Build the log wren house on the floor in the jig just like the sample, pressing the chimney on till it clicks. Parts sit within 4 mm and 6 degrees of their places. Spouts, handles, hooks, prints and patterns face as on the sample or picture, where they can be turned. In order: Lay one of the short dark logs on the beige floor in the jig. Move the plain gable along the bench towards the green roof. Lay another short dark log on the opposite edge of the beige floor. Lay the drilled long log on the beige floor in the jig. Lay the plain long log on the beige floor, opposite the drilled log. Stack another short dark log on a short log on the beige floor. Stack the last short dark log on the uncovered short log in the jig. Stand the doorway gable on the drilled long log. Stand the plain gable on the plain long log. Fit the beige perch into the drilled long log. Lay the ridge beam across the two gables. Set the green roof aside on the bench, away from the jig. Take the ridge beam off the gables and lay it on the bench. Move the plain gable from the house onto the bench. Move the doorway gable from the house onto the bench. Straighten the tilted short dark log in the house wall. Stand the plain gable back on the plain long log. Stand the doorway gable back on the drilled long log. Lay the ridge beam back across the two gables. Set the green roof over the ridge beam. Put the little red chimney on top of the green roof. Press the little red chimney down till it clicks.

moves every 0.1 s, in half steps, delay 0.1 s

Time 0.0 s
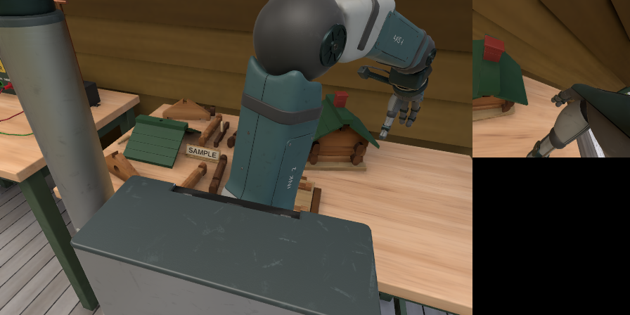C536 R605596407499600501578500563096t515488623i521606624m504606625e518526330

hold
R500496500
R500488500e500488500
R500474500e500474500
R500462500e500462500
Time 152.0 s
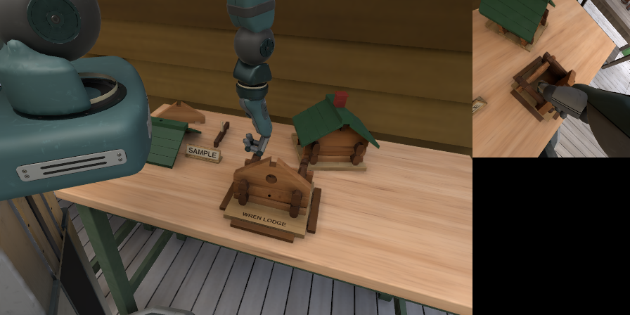C536 R503600395443580518577560477000t573574586i522557586m505558590e490456371

R442518592500492500500
R442518592500492500500
R442518592500492500500
R442518594500492500500
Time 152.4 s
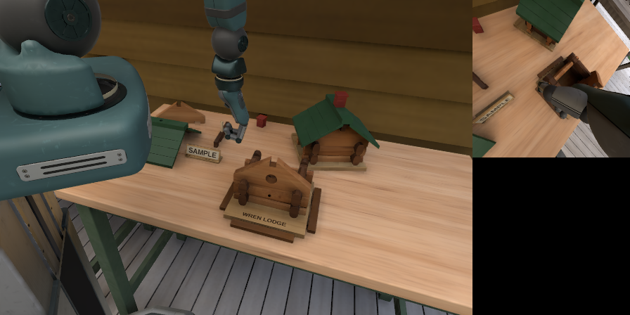C536 R489604416441580513578560482000t573574586i522557586m505558590e481461388

R442520592500492500500
R442520592500492500500
R442518592500492500500
R444516592502492500500
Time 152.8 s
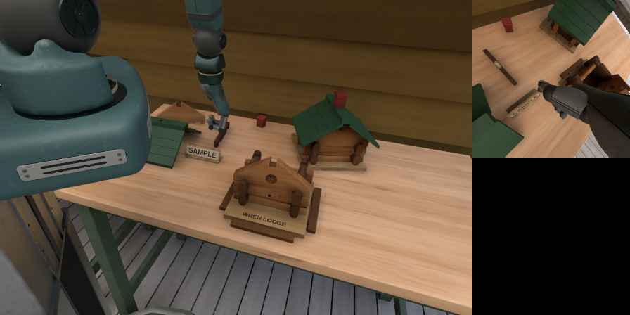C536 R477608435440580509579560487000t573574585i522557586m505558590e472467400

R444516590502492500500
R444518590502490500500
R442518592502490500500
R442518592500492500500
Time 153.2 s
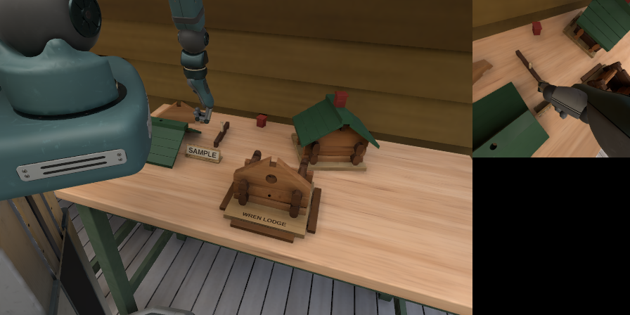C536 R466611452440580506579560492000t573574585i522557586m505558590e465472407

R442518592500492500500
R444518592502492500500
R444518590502492500500
R444518590502492500500
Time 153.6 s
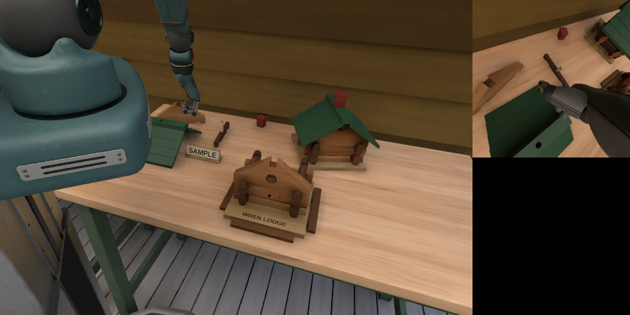C536 R453615473440580502580560497000t573574585i522557586m505558590e455485416

R444518590502492500500
R446516588502492500500
R450514580500492500500
R463512560
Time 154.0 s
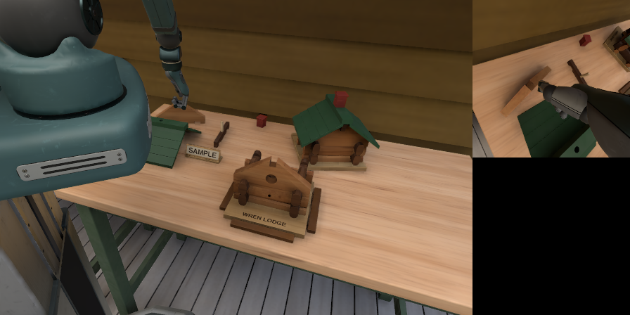C536 R443618489440580498580560501000t573574585i522557586m505558590e450496421

R476508539502498500500
R489502520
hold
hold
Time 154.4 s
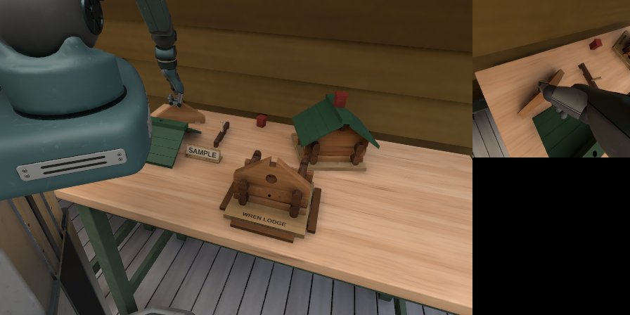C536 R438620496440580497580560503000t573574585i522557586m505558590e447506423

R500500500
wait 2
R500508500500498500500
R500520502
R500538502
